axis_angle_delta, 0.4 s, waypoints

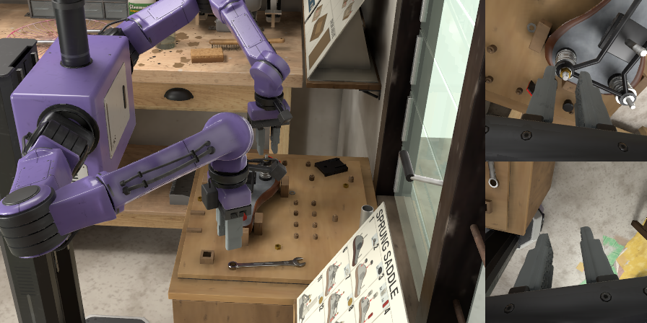R 409 -350 1038, 0 0 -100, 42 -91 0, 34. L 465 121 947, 0 0 -100, -96 -28 0, 25. Base. Camera 489 -1301 1793, -5 85 -53, 100 6 1

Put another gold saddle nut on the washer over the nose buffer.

right position: 0.0 0.0 0.0
left position: 2.1 -14.6 -1.9; rotation: 0.00 0.00 1.00 23.8; gripper: 3.4
base: 0.0 0.0 0.0
